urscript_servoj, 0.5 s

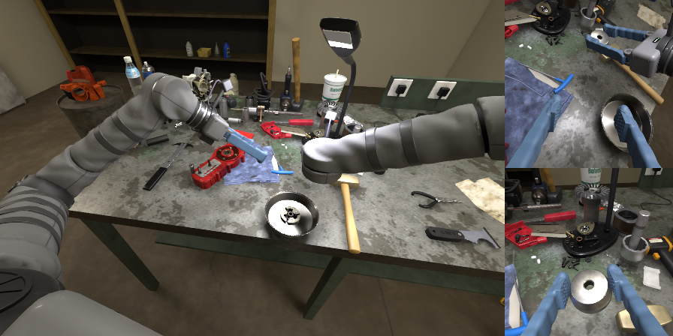R joints 111 8 -127 101 -162 78 85, 676 3 118, 86 0 -51, 10 -98 17, 50. L joints 48 56 -31 119 -119 86 -17, 537 180 174, 40 -62 -68, -71 -67 20, 73. Camera 98 28 532, 69 25 -68, 34 -94 0
servoj([1.9431, 0.1347, -2.2154, 1.7694, -2.8344, 1.3558, 1.4888]) # right
rq_move(152) # right
servoj([0.8327, 0.9710, -0.5472, 2.0757, -2.0796, 1.4962, -0.3024]) # left
rq_move(105) # left

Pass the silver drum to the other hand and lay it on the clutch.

servoj([2.0804, 0.0512, -2.2555, 2.0300, -2.8703, 1.3575, 1.3663]) # right
rq_move(173) # right
servoj([0.8629, 0.9327, -0.5776, 2.0889, -2.1242, 1.5106, -0.2578]) # left
